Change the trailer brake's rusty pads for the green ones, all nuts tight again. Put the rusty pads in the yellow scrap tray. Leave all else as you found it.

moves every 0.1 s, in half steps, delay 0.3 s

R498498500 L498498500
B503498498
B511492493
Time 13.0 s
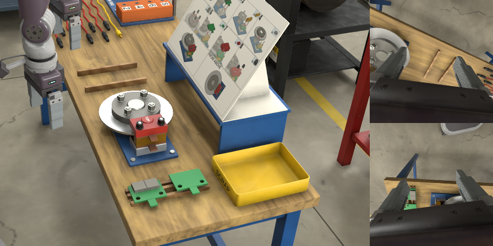C536 R431713538499600500442500581094e420587539 L430711626500600500441500580094e383602621

B521485487
R506502501 L506502501 B531478481
B539471476
B545467473
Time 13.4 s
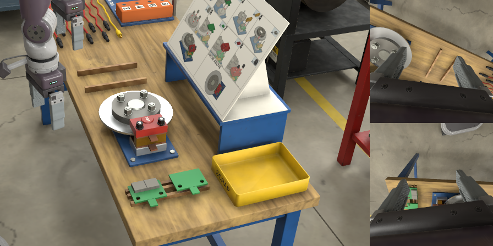C536 R433712537500600500443500582094e422587538 L434710625501600500442501581094e386602620

B549464470
B549464470
B547465471
B544468473
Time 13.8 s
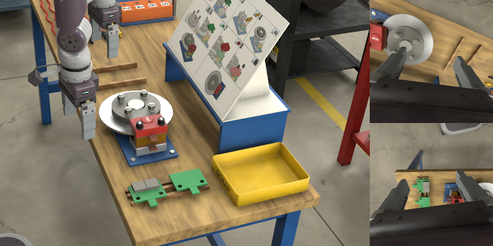C536 R454713529499600500450500586094e440587531 L462711617500600500448500586094e410602616

B538472477
B529479482
B520486488
B510493494
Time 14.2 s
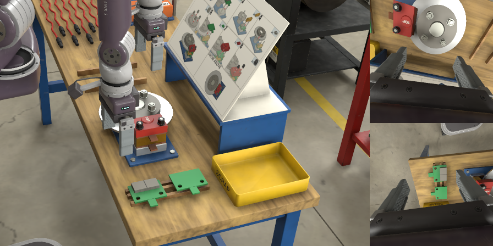C536 R476713518499600500457499590094e462587521 L491711604500600500456500590094e440602609

hold
hold
hold
hold
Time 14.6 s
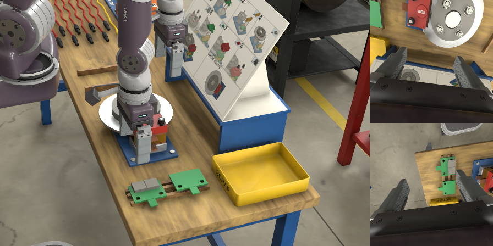C536 R483713513499600500460499592094e472586516 L501711599500600500459500591094e453601604

hold
hold
hold
hold
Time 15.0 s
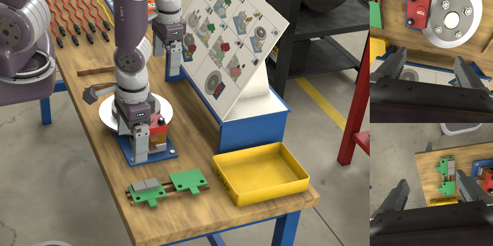C536 R483713513499600500460500592094e472587516 L500711600500600500459500591094e453602604

R498496514500510500500 L489496506500512500500
R504494529500524500500 L484494512500530500500
R511488550500544500500 L472490524500556500500
R514482573500564500500 L461486533500578500500
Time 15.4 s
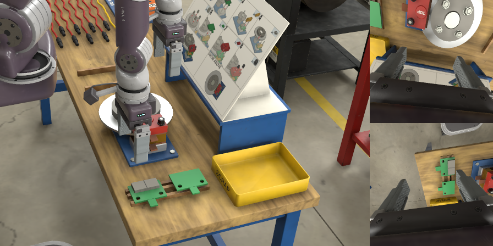C536 R483713514499600500461500592094e472587516 L500711600500600500460500592094e453602604

R513480589500578500500e490486567 L452482540500592500500
R516478597500586498500e482488568 L445480543500602500500
R518476602500590498500e483490564 L445480543500604500500
R518478602502590500500e485492559 L448480541500604500500
